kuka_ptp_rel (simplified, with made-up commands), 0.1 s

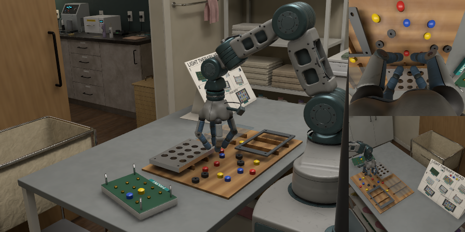R joints 74 -79 17 112 0 52 -38, 461 -129 86, 0 0 -100, 73 69 0, 33, tips 0 -25 157, 25 0 157, 0 26 158, -26 0 157. Torso joints 584. Base. Camera -276 959 634, 61 -73 -32, -78 -63 -5

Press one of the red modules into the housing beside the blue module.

PTP_REL {A1 -0.03, A2 0.04, A3 1.44, A4 0.72, A5 0.01, A6 -2.15, A7 -0.04}
GRIP(32.6)
